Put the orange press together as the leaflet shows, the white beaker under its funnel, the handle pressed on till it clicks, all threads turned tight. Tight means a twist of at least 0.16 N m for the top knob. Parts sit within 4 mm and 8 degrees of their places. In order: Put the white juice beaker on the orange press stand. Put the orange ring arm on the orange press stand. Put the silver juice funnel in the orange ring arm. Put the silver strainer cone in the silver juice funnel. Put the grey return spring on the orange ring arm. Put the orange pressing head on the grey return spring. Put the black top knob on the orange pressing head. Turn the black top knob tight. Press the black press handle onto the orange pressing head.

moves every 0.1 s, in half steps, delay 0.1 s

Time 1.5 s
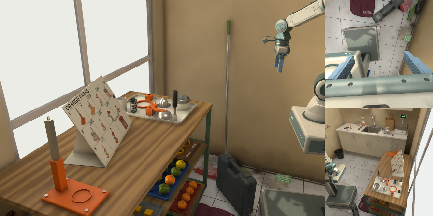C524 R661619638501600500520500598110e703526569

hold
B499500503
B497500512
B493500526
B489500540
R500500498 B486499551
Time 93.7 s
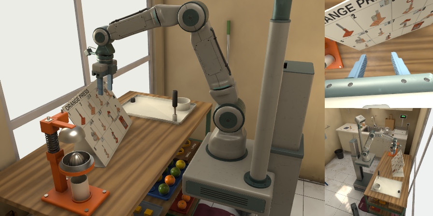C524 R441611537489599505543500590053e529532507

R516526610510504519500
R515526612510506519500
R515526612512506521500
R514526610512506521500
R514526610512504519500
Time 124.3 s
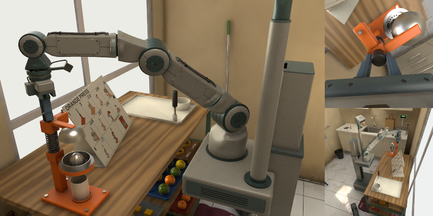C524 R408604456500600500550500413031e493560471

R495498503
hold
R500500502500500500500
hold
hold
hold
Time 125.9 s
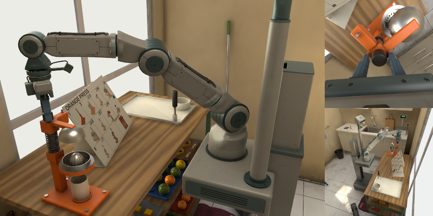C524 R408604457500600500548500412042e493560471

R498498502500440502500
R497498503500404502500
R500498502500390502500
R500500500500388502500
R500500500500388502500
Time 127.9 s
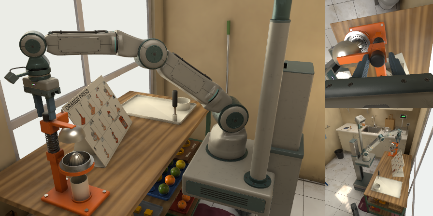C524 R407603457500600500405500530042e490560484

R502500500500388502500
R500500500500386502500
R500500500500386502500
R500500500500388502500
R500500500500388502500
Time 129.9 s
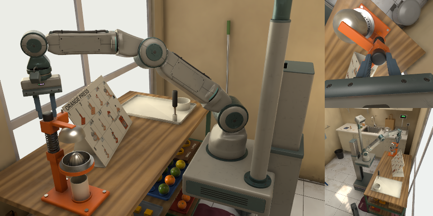C524 R408603457500600500403500477031e489560485

R495502497500614498500
R495500497500614498500
R493500496500612498500
R493500496500612498500
R492500498498612500500
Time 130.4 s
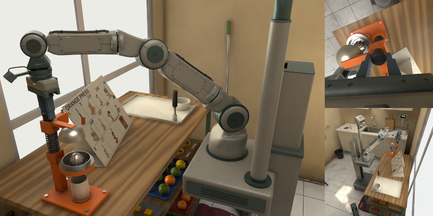C524 R408603457501600501438500579031e490560481

R490500498500612502500
R490500498500614500500
R490500500500614500500
R490500500500612502500
R489500502502612502500
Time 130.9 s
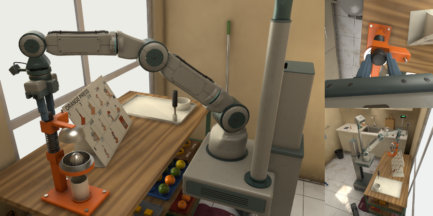C524 R409603457502600500536500593031e491559478

R489500504502614500500
R491500504502614500500
R491500504502612500500
R491500504502612500500
R492500506502614498500
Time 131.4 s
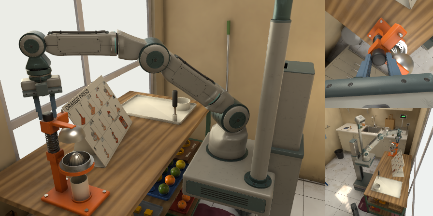C524 R408603456501600499599500517031e492559475

R492500506502614498500
R492500506502612498500
R495500505502612498500
R495500505502612498500
R495500505502592498500
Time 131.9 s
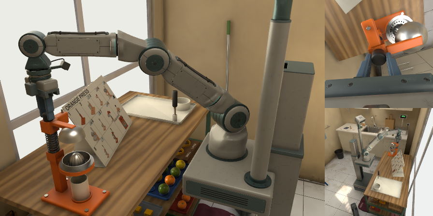C524 R408603456500600499565499424031e493560472

R495500505500550500500
R495500503
hold
hold
R500500502500500500500
hold
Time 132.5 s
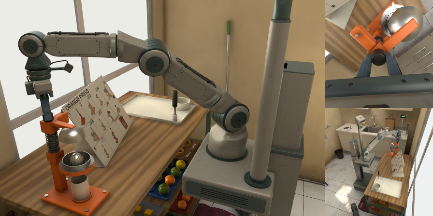C524 R408603456500600499547499412031e493560471

hold
hold
R500500500
hold
hold
hold
R500500500500500500511
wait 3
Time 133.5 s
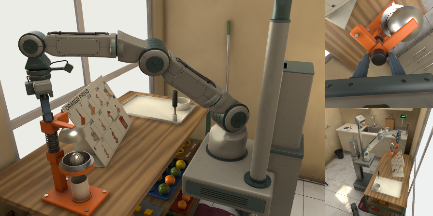C524 R408603456500600499547499412042e493560471

R500496502
R499480504
R499460506
R509446516
R521442534
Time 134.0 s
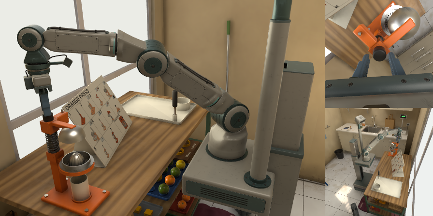C524 R408598457500600499547499412042e492561472

R542452557
R560470579
R570488590502500500500
R571498592
R570504590
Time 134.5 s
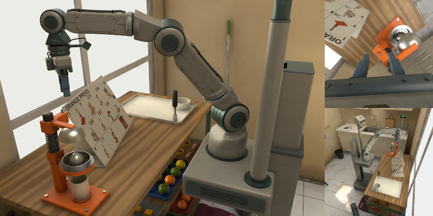C524 R421589476500600500547500412042e506546478

R569506592
R569510592500496498500
R567512591503490497510
R567512591503484497500
R569514592503480495500
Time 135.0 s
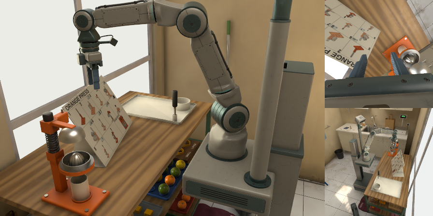C524 R441592502502600501553500415052e527532489

R569516592505476495500
R569516592505474495500
R569516592506474493500
R569518594506472493500
R567520593507472495500
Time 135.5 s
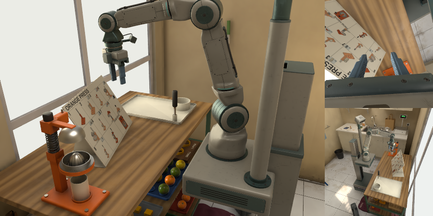C524 R460597527506600506571500430052e539528496

R569518592507472495500
R569518592507474495500
R567522593507474495500
R565524593507472495500
R567522591507472495500
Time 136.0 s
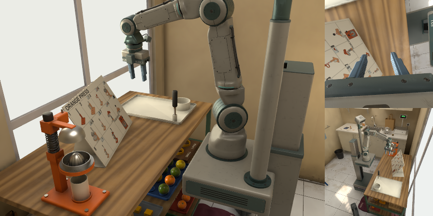C524 R476602550508599512585500448052e545527499

R567522591509472496500
R565526591509472496500
R565528591509472498500
R565530591509474498500
R565532591509474498500
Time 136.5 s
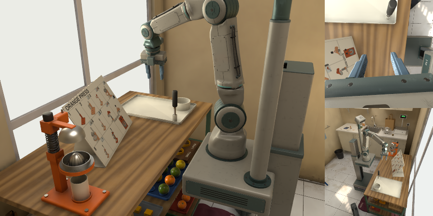C524 R494609574506598521596500472052e549526502

R562536590509474498500
R562544588508476500500
R559550581508480500500
R551562571506484499500
R540570556504490499500
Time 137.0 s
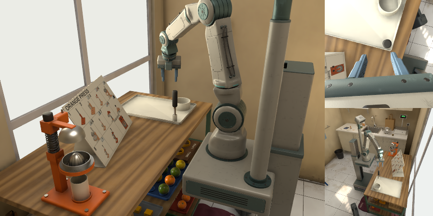C524 R512623598502596528600500494052e543528510

R527564535502494498500
R513550515e468512522
R503528503
hold
R500500500
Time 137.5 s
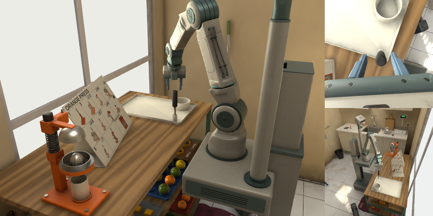C524 R515634603501596529600499497052e536531515

hold
R500502500
R505512497
R507526495
R507542497500502502500
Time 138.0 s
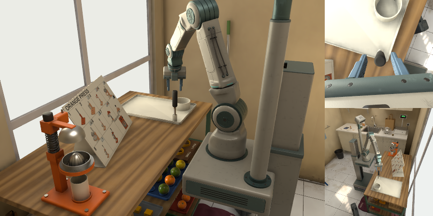C524 R516637603501596529600500497052e535531516

R502552498
R500546498500500500500
R500530498
R500514500
hold
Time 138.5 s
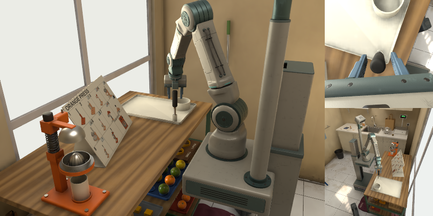C524 R516646603501596529600500496052e532534520

hold
R500500498500500500462
hold
hold
hold
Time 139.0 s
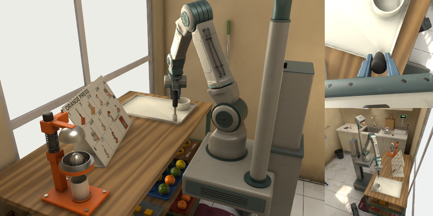C524 R516646603501596529600500496027e532534520

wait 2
R500480502
R500458502
R500438500
R497426495
R486416482500498500500
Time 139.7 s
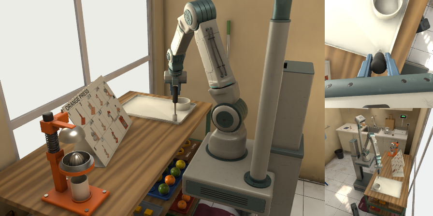C524 R516639603501596529600500496027e535532517

R473410467500494500500
R458416449500488500500
R449424435500484500500
R443430427500478500500
R440434423500472500500
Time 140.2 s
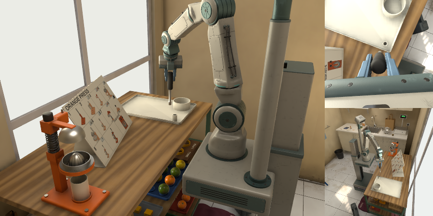C524 R507615590498595530600500506027e553526503

R440438423500468500500
R438442422500466500500
R436444420500464500500
R437446418500464500500
R437446418500464502500
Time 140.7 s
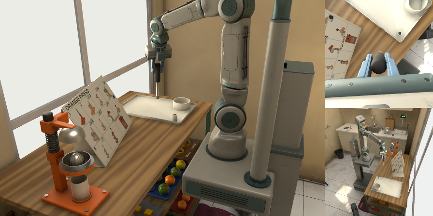C524 R490599569490595528593500536027e564525499

R437446418500464502500
R435448417500464500500
R435450417500464500500
R435450417500464500500
R437450418502464502500
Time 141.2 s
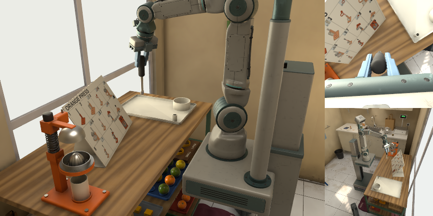C524 R475586550481595524579500562027e565525498

R435450415502464502500
R435450415500464500500
R435452415500464500500
R435454415500464502500
R436454414500464502500
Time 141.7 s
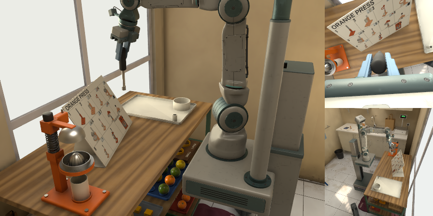C524 R456572525473595517551499586027e556525496

R435454415500464502500
R433456415500464500500
R436458414500464502500
R436460414500464502500
R436460414500466502500
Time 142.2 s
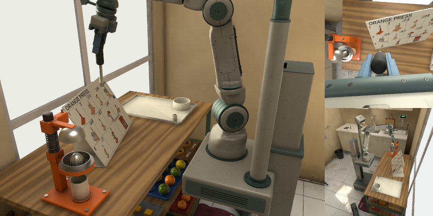C524 R439560501469595507520500598027e540528493

R432466413500468502500
R432472411500472502500e411536467
R434484413500480502500e410542465
R437498418502486502500e415546468
R450524439500490500500e446532477
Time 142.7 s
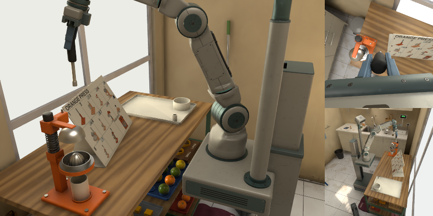C524 R421553478467594499496499600027e516538485

R468546462
R486548482
R497540495
R502522502
R502506502
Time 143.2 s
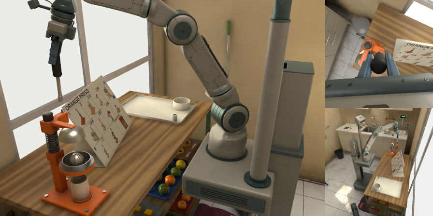C524 R415564470468595498492499600027e516538483

hold
hold
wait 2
R502500502
hold
hold
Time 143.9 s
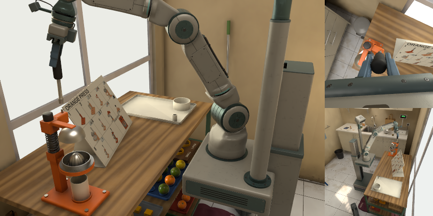C524 R415564471467595498492500600027e516538483

hold
R500514502502498502500
R499530504
R500532502
R500526500
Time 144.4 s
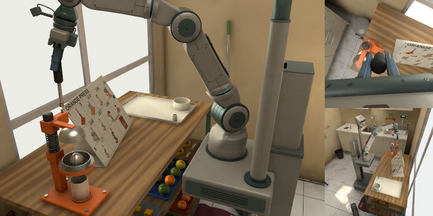C524 R415568471467594498491499600027e518537484

R502514500
hold
hold
hold
R500500500
R500504500
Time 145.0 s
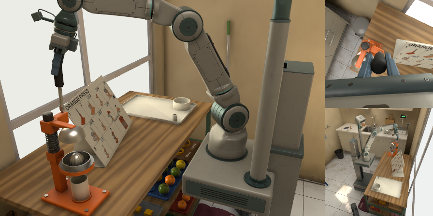C524 R415571471466594498491499600027e519536484

R500510502
R500512502
R500510500
R500510500
R500512500
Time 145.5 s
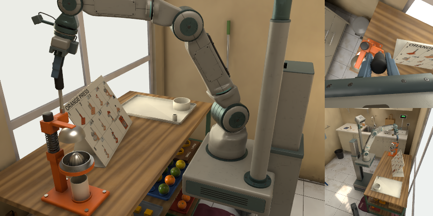C524 R414573471466594498491499600027e519536484

R500516500
R498522500
R498526500
R496530501
R498532502
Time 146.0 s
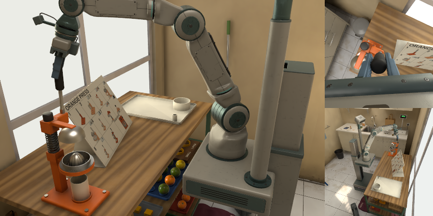C524 R415573471465594498491499600027e520535484

R498538502
R498542502
R498502500500500498500
hold
hold
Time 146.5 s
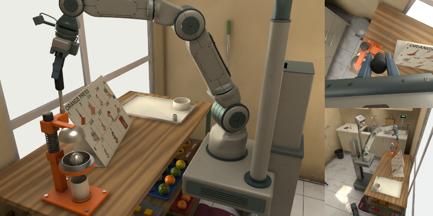C524 R414573471466594498491499600027e520536484

R502502502
hold
hold
R502498500500502498500
R500494500
R500492498
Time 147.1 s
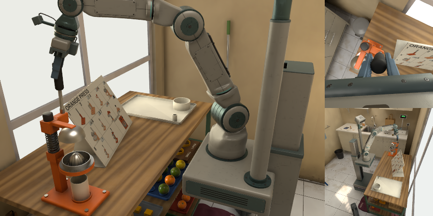C524 R414573471466594498491498600027e519536484

R502490498
hold
hold
hold
R502498500500500500500
hold
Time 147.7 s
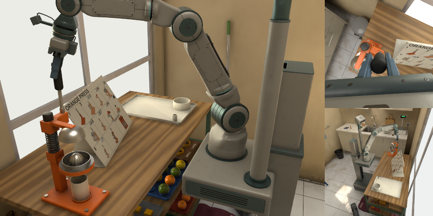C524 R414573471467594499492498600027e519536484

hold
hold
R502498500500500500500
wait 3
R500500500500500500525
hold
hold
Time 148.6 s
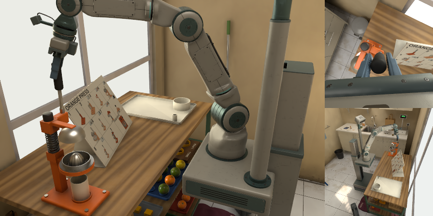C524 R414573471466594500491497600052e519536483

hold
R502496500
R506480501498500500500
R508460502
R510446502498500500500
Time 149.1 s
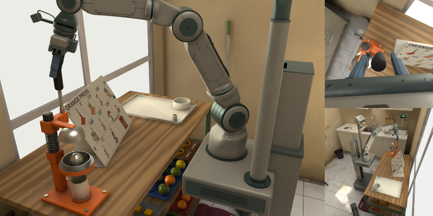C524 R415569471466594499491498600052e519536484

R514444503
R528446504
R545452508
R569466512
R585482513
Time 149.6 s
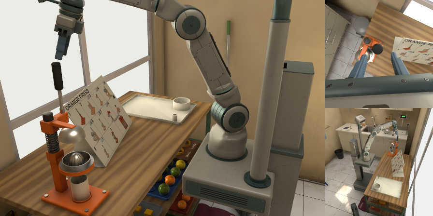C524 R424556472466594498492499600052e525533486

R585492513
R572498510
R550504507
R532504505
R516502504
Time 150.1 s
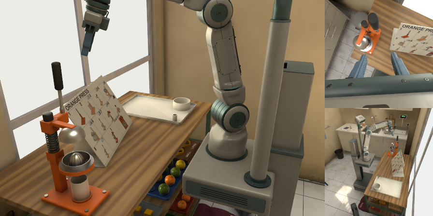C524 R441556475466594498492499600052e543527490

hold
hold
hold
hold
hold
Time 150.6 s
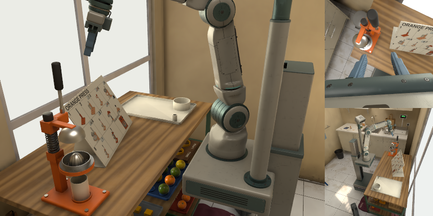C524 R442556475466594498492499600052e544527490

hold
hold
hold
hold
hold
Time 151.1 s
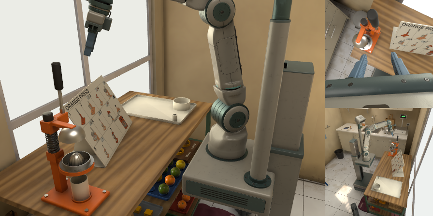C524 R442556475466594498492499600052e544527490

done
